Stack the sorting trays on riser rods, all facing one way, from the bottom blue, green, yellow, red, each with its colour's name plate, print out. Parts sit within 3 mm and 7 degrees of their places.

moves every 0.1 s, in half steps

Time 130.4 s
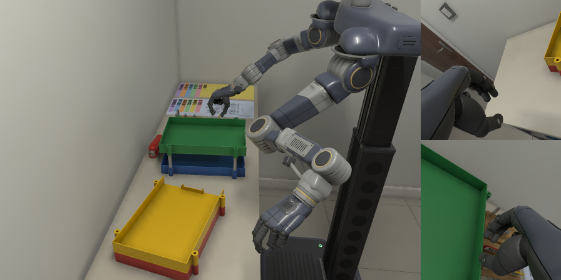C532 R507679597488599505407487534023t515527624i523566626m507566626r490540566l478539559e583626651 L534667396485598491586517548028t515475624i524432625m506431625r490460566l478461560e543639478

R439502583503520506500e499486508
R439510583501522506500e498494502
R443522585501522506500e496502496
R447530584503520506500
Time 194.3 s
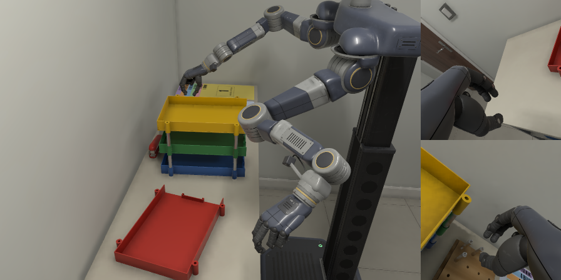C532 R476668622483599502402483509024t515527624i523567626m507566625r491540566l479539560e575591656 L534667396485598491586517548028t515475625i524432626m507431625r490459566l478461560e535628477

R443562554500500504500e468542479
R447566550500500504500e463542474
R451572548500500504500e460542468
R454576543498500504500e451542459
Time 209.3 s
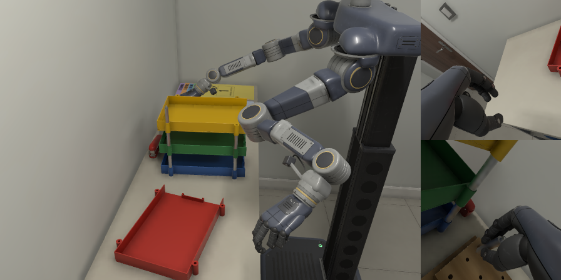C532 R469695624480598494407479469006t516535624i524554625m506558625r491540559l479541553e575625647 L534667396485598491586517548028t515475625i524432626m507431625r490459566l478461560e535628477

R509398489500478498500m500496498r499501498l500501498e503450528
R512396483500476498500t500508498e503446526
R516398478500476500500t501509497i499496498m500495497e502450522
R519400472500476500500m500495498r500501499
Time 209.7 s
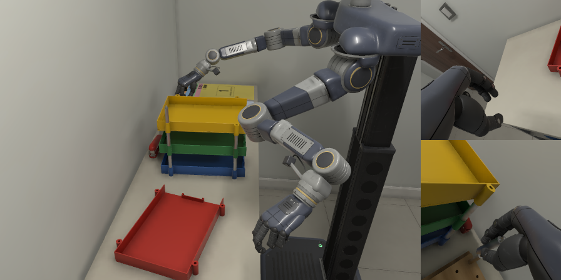C532 R472673620482598491414480453005t516535624i524554625m506558625r490541557l478541552e577614654 L534667396485598491586517548028t515475625i524432626m507431625r490459566l478461560e535628477

R522402465500476498500l500500499
R526406461500476498500r500502499
R528408457500476500500e497458508
R534420446500476500500e497460506
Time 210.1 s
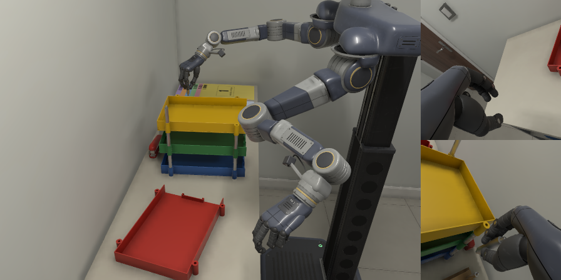C532 R477653611484598488424481438005t516536624i524554625m507558625r490543556l478542551e578604657 L534667396485598491586517548028t515475625i524432626m507431625r490459566l478461560e535628477

R541436435500474498500e498466504
R548460422500474498500e496480500
R553480416500476498500e494486499
R557490411500476498500e489494495
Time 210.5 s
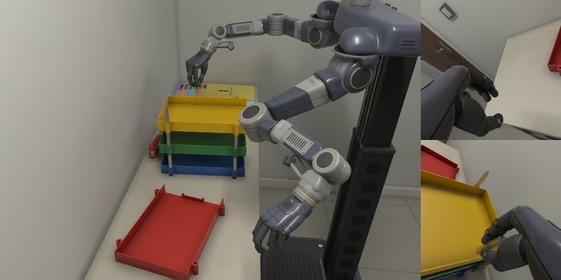C532 R486646596488598486435482426005t516536624i524554625m507558625r490543556l478541551e578598657 L534667396485598491586517548028t515475625i524432626m507431625r490459566l478461560e535628477

R557496411500476500500e487498493
R555496412500476500500e483494492
R555496414500476500500e479496488
R557496413500476500500e474498485
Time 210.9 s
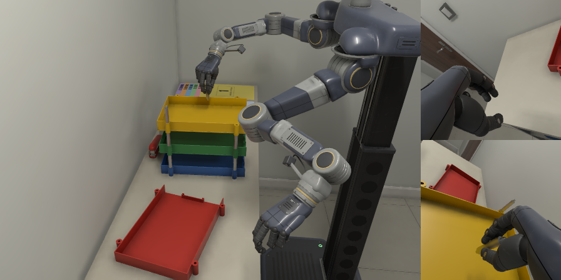C532 R498645577491598485450482415005t516536624i524554625m507558625r490543556l478541551e575597656 L534667396485598491586517548028t515475625i524432626m507431625r490459566l478461560e535628477

R557496411500478498500e470492483
R557498411500478498500e466490480
R557496411500476500500
R555494412500476500500
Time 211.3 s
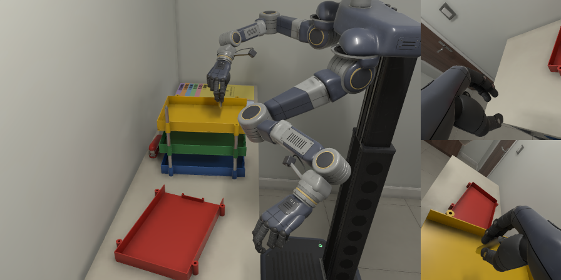C532 R512644555494599484468483407005t516536624i524554625m507558625r490543556l478541551e568595652 L534667396485598491586517548028t515475625i524432626m507431625r490459566l478461560e535628477

R555496414500476500500e454494463
R555496416500476500500e454488461
R554498420500478500500
R538508444500486500500
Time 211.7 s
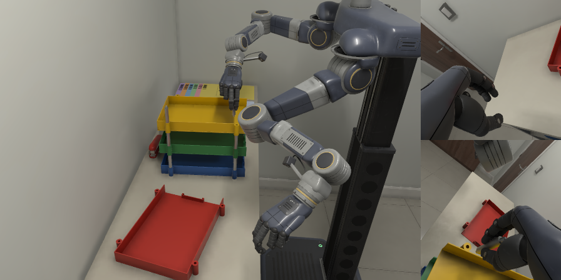C532 R523644537497599484484484403005t516536624i524554625m507558625r490543556l478541551e558593643 L534667396485598491586517548028t515475625i524432626m507431625r490459566l478461560e535628477

R523518469500492500500
R511514489
R504504500
Rt500509497i499497499
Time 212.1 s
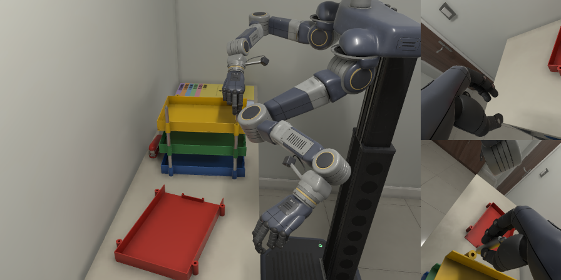C532 R525647534498599484486484402005t516536624i524554625m507558625r490543556l478541551e555594640 L534667396485598491586517548028t515475625i524432626m507431625r490459566l478461560e535628477

hold
hold
hold
hold
R502500504
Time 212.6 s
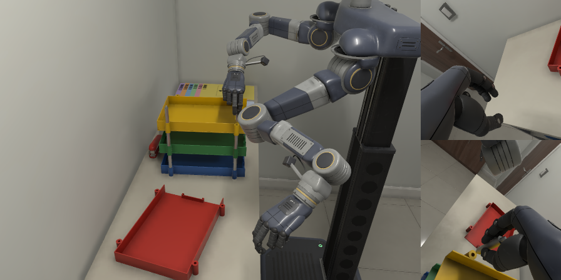C532 R525647534498599484486484402005t516536624i523554625m507558625r490543556l478541551e555594640 L534667396485598492586517548028t515475625i524432626m507431625r490459566l478461560e535628477

hold
hold
hold
R504502502500500504500
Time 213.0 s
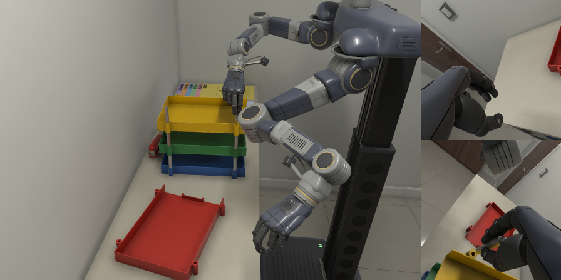C532 R525647534497599484486484402005t516536624i523554625m507558625r490543556l478541551e555594641 L534667396485598492586517548028t515475625i524432626m507431625r490459566l478461560e535628477

R506506499501500506500
R508508499501500508500
R508510501501500508500i500497499m499494497
R506512501501500506500
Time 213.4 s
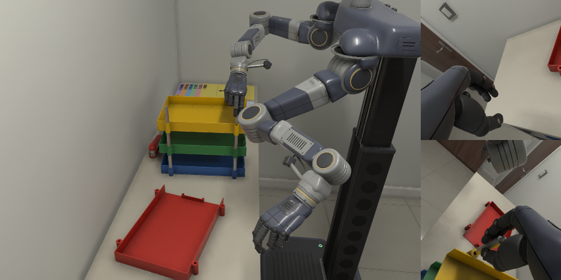C532 R525649534493599485486484402005t516536624i524554625m506558625r490543556l478541551e556593641 L534667396485598492586517548028t515475625i524432626m507431625r490459566l478461560e535628477

R502514502
R502518502
R502518502
R504512502
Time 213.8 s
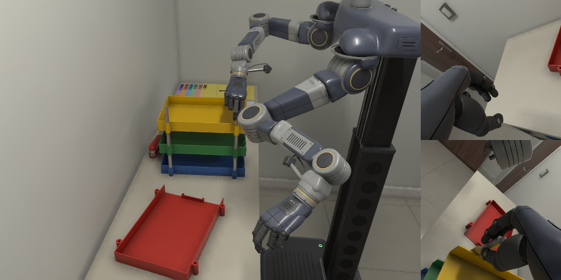C532 R525653534492598485487484402005t516536624i524554625m506558625r490543556l478541551e556596641 L534667396485599492586517548028t515475625i524432626m507431625r490459566l478461560e535628477

hold
hold
hold
Rt500504499i500499500m500497499
Rt500499500i500499500m500499500
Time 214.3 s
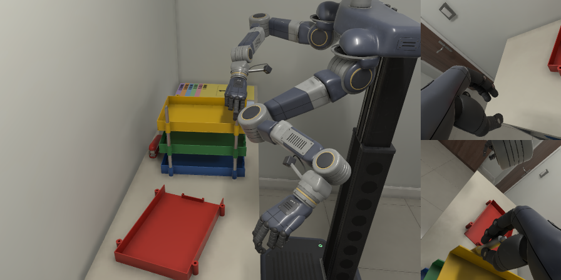C532 R526653534491598485487484402005t516536624i524554625m506558625r490543556l478541551e556596641 L534667396485598492586517548028t515475625i524432626m507431625r490459566l478461560e535628477

Rt500498500i500502500m500501500
Rt500497500i500503500m500503500
Rt500497500i500505500m500504500
Rt500494500i500510500m500507500r500499502l500499501
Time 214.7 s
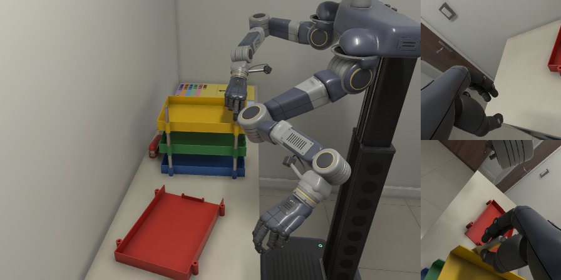C532 R526653534492598485487484402011t516533624i524557625m506561625r490543556l478541551e556596641 L534667396485599492586517548028t515475625i524432626m507431625r490459566l478461560e535628477

Rm500505500r500497503l501497503
R502498502r500498506l501498505
Rr500499504
Ri499501500r500500503
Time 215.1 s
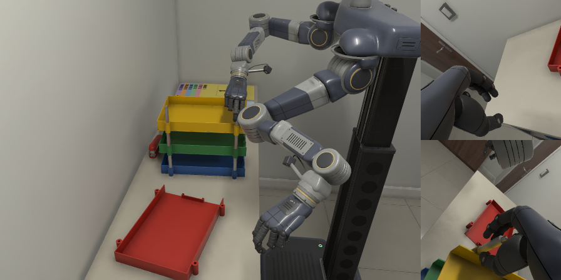C532 R526653534492598485487484402022t516528624i524565625m506566625r490540561l479539555e556596641 L534667396485598492586517548028t515475625i524432626m507431625r490459566l478461560e535628477

Rt499499500r500500502l500500502
Rr500500502
R502494502r500500502l500500502e500492502
R502486502r500500502
R502476500r500500502l501500502
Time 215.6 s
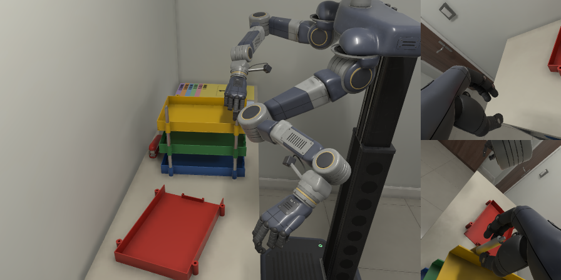C532 R525652535492598485487484402023t515527624i523566625m506566625r490540564l478539558e556594641 L534667396485598492586517548028t515475625i524432626m507431625r490459566l478461560e535628477

R504466500
R504454502r500500501
R502442502e502472502
R492446517500504500500e509472507
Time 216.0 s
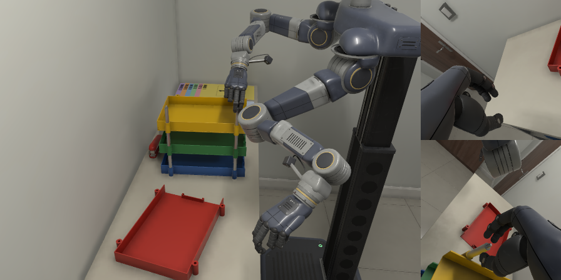C532 R525642535492598485487484402024t515527624i523566625m506566625r490540566l479539559e556590641 L534667396485599492586517548028t515475625i524432626m507431625r490459566l478461560e535628477

R472460543498512500500e525486523
R455482567498520500500
R444504580498524498500
R441516585498524498500
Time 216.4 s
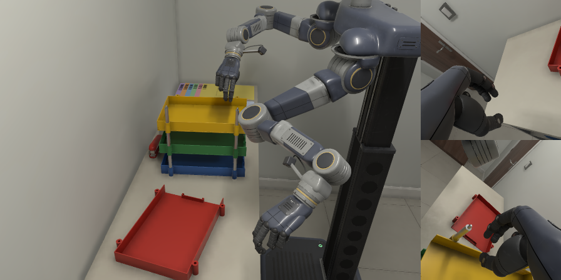C532 R518637545490598485476483404024t515527624i523566625m506566625r490540566l479539559e563589648 L534667395485598492586517548028t515475625i524432626m507431625r490459566l478461560e535628477

R441520585500524498500e533518527
R441520585500526500500e530508521
R441520583500526500500
R443520583500526500500
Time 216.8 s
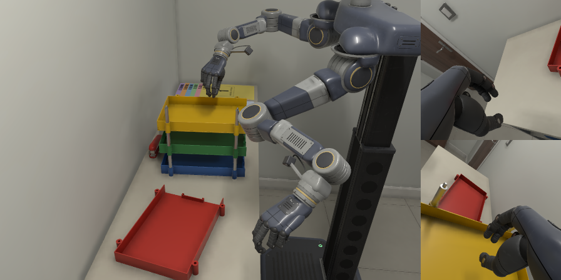C532 R502643566488598486456482412024t515527624i523566625m506566625r490540566l479539559e571593654 L534667396485599492586517548028t515475625i524432626m507431625r490459566l478461560e535628477

R441520583498524500500
R441520585498524500500e515516508
R441520585500526500500
R441520583500526500500
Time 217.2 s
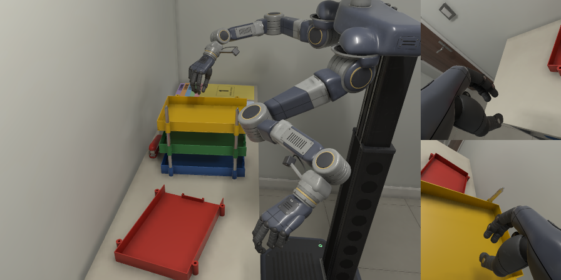C532 R489647584486598487440482422024t515527624i523566625m506566625r490540566l479539559e574597655 L534667396485598491586517548028t515475625i524432626m507431625r490459566l478461560e535628477

R441520583498526500500
R443520583500526500500e493514495
R442524581500526500500e489512491
R444532578500526502500e483516488
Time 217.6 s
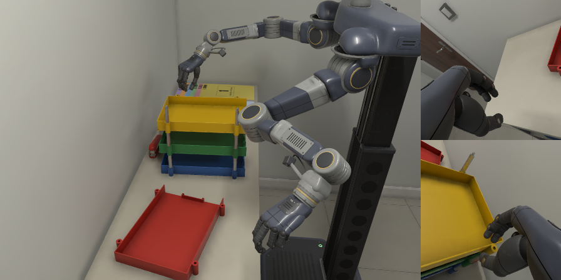C532 R475652602485598489426481436024t515527624i523566625m506566625r490540566l479539559e573601654 L534667396485598491586517548028t515475625i524432626m507431625r490459566l478461560e535628477

R447546572498526502500e484526486
R455562565498526500500
R460574559500526500500
R465582550500526502500
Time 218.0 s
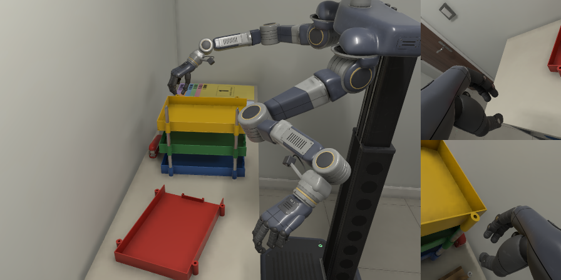C532 R464665617483598491415481451024t515527624i523566625m506566625r490540566l479539559e570609651 L534667396485598491586517548028t515475625i524432626m507431625r490459566l478461560e535628477

R468586544500526502500e480546468
R476590537500526502500e478544466
R485596526500524502500e482548464
R491586513500520502500
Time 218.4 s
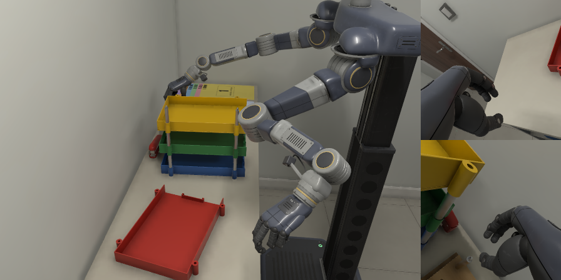C532 R458686626481598494407480469024t515527624i523566625m506566625r490540566l479539559e566619644 L534667396485598491586517548028t515475625i524432626m507431625r490459566l478461560e535628477

R496562504
R500536502500504500500
R502514502
hold
